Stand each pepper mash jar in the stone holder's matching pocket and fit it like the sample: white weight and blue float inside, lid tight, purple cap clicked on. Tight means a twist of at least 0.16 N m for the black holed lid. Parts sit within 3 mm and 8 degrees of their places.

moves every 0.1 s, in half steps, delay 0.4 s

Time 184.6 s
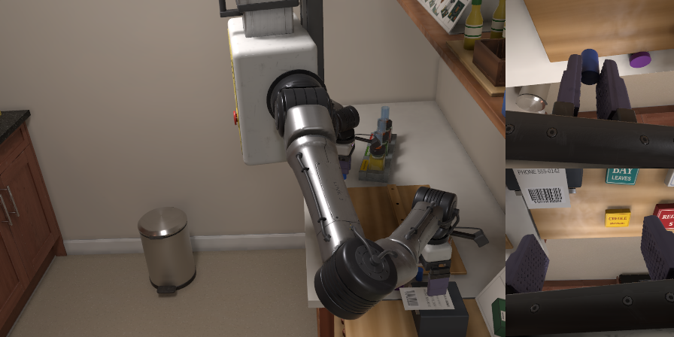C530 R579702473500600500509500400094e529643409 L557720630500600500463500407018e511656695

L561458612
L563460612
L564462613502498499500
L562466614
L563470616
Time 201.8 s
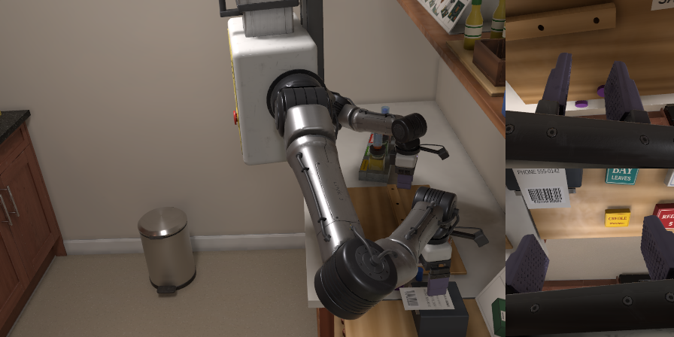C530 R579702473500600500509500400094e529643410 L596714585500600500464500407035e551681656

L495518371497502499500e520504390
L493530385
L495548407500502500500
L496572433500502500500
L499588452
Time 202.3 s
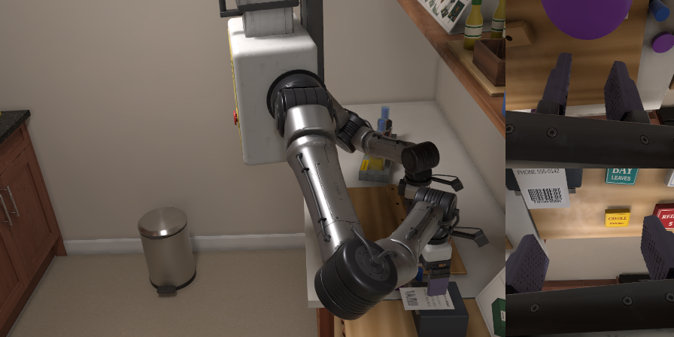C530 R579702473500600500509500400094e529643410 L594718550500600501463500407035e560686626

L499582470
L498560479
L500532491
L499512498
hold
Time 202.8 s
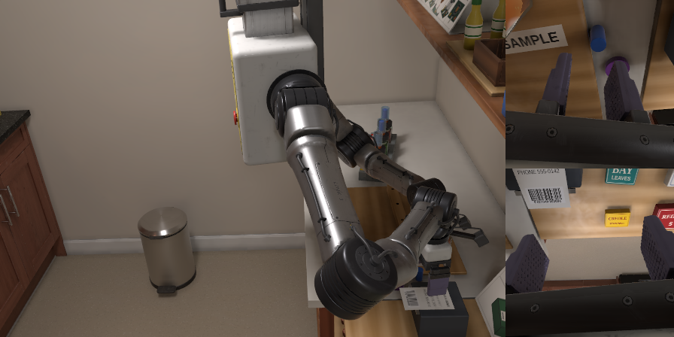C530 R579702473500600500509500400094e529643410 L593735530499600501461500408035e560687605

hold
L500512500
L501524502
L499528503
L499522503500500500497
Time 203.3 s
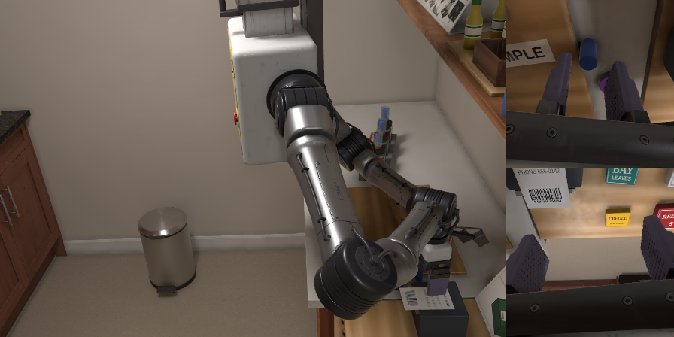C530 R579702473500600500509500400094e529643410 L593740528500600500461500408035e558688602

L500512500
hold
hold
L501500502500500500497
hold
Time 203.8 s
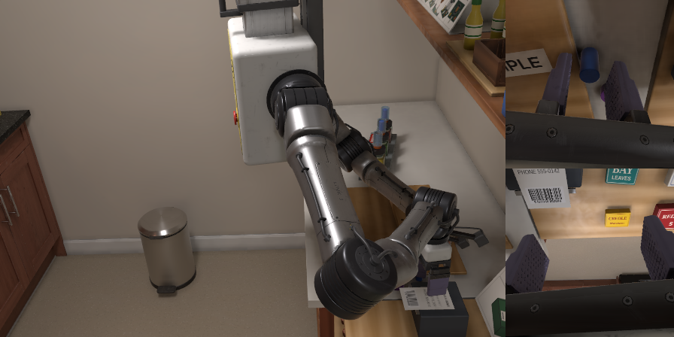C530 R579702473500600500509500400094e529643410 L593746529500600500461500408035e557689601

L500500500500500500497
hold
L500500500500500500497
hold
L500500500500500500497
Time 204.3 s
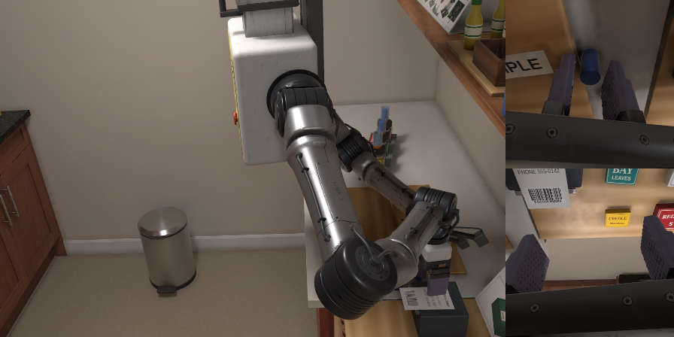C530 R579702473500600500509500400094e529643410 L593746529500600500461500408026e557689601

hold
L500500500500500500497
L500500500
L500500500500500500497
hold
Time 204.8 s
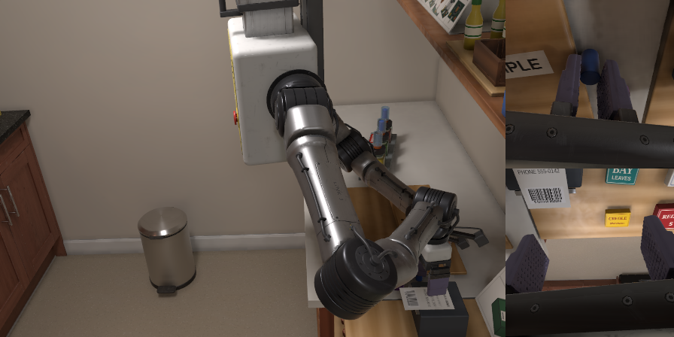C530 R579702473500600500509500400094e529643410 L593746529500600500461500408020e557689601

L500496500
L501476502
L501452506
L502422517e519492531
L500404531
L499404549
L499418563
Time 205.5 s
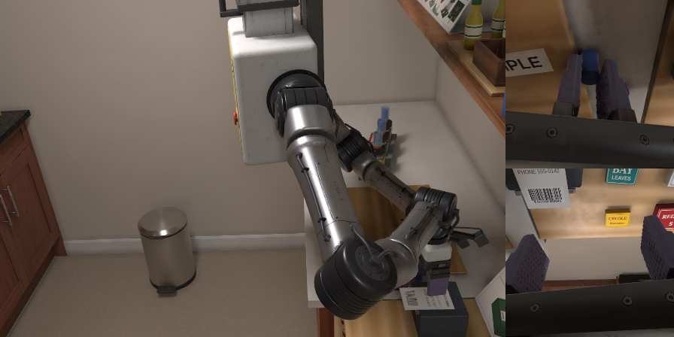C530 R579702473500600500509500400094e529643410 L593744529500600500461500408018e557689601

L499442585500498500500
L500464605
L499476621503498501500
L497480626501498502500e493478619
L499480630e496462629
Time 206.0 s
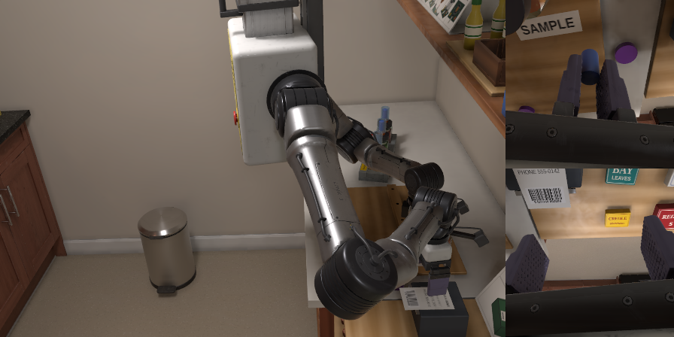C530 R579702473500600500509500400094e529643409 L593722538500600499461500408018e561687613

L501478631501498502500e485460625
L499478630501496502500
L497480626
L498480628
L500478629500498500500
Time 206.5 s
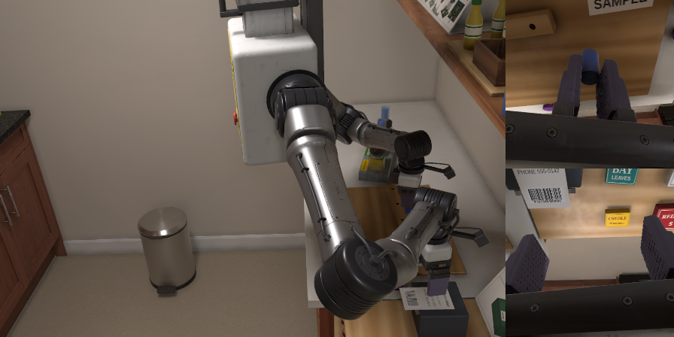C530 R579702473500600500509500400094e529643409 L593714568500600499463500407018e559683641

L500478627
L498478628500498500500
L500478627
L500478627502498499500
L500478627503496501500
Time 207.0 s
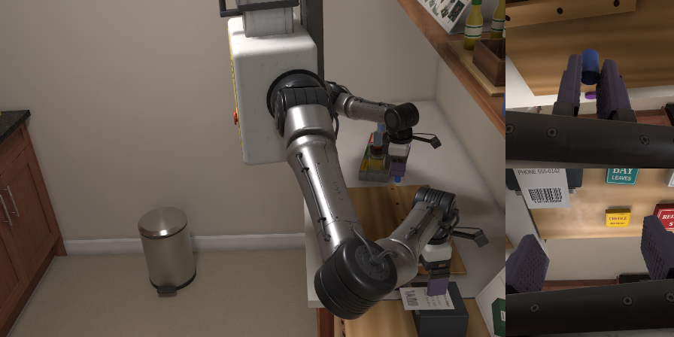C530 R579702473500600500509500400094e529643410 L593709601500600499465499406018e548673669

L498480628
L500478627500498500500
L499478625500498500500
L498482619500498500500
L499490607500498500500
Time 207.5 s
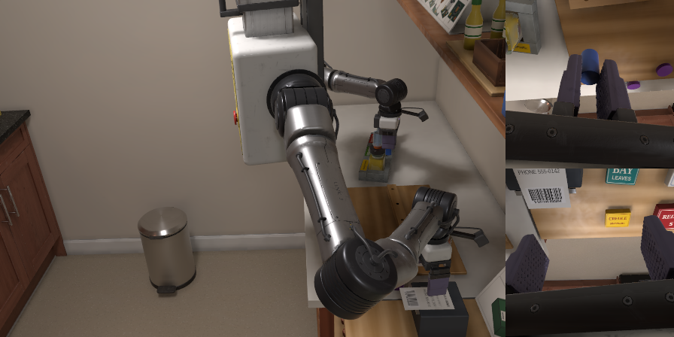C530 R579702473500600500509500400094e529643410 L592703634500600500467500406018e533656691

L500506578
L500518547
L500518518
L499506507
hold
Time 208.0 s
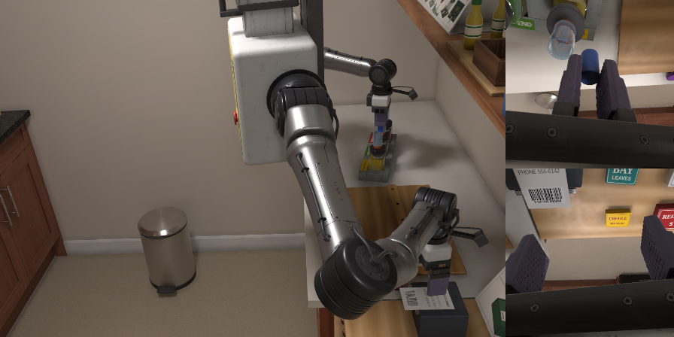C530 R579702473500600500509500400094e529643410 L592698666500600500468500405018e520639702

hold
L502504499
L502506499
L500510500
L500512500
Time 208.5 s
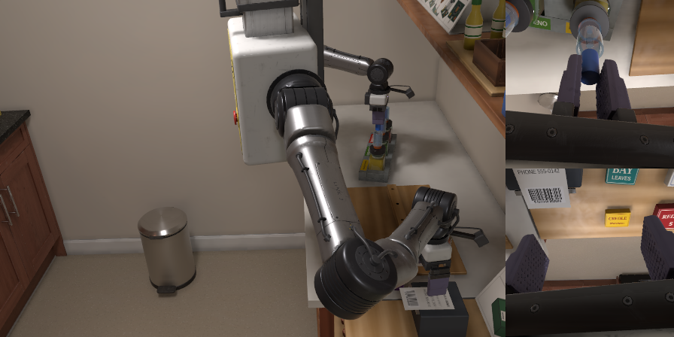C530 R579702473500600500509500400094e529643410 L592701672500600500468500405018e518637703

L499518498
L499522498
L500524500
L501524502
L500522500
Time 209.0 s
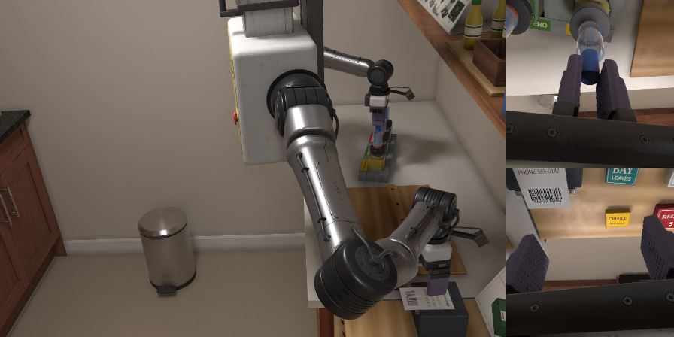C530 R579702473500600500509500400094e529643410 L592703672500600500468500405018e519638702

L500520500
L500514500
hold
hold
hold
